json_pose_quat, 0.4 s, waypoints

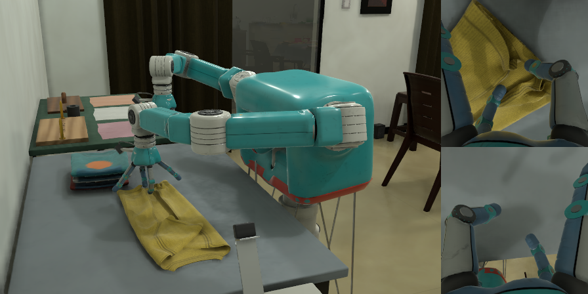R 343 -313 124, 0 0 -100, -86 -52 0, 48, tips 0 -31 123, 90 0 114, 0 31 123, -97 0 108. L 459 -87 25, 0 0 -100, 5 -100 0, 38, tips 0 26 123, 93 0 111, 0 -25 123, -96 0 108. Base. Camera 713 1120 539, -35 -88 -31, -93 37 0
{"right": {"position": [0.343, -0.313, 0.124], "rotation": [0.001, -0.871, 0.492, 0.002], "gripper": 0.048, "thumb": [0.000, -0.031, 0.123], "index": [0.090, 0.000, 0.114], "middle": [0.000, 0.031, 0.123], "ring": [-0.097, 0.000, 0.108]}, "left": {"position": [0.459, -0.087, 0.025], "rotation": [0.002, -1.000, -0.024, 0.000], "gripper": 0.038, "thumb": [0.000, 0.026, 0.123], "index": [0.093, 0.000, 0.111], "middle": [0.000, -0.025, 0.123], "ring": [-0.096, 0.000, 0.108]}, "base": [0.000, 0.000, 0.000]}

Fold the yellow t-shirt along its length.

{"right": {"gripper": 0.049, "index": [0.094, 0.000, 0.110], "ring": [-0.097, 0.000, 0.109]}, "left": {"position": [0.459, -0.089, 0.016], "index": [0.096, 0.000, 0.107]}}
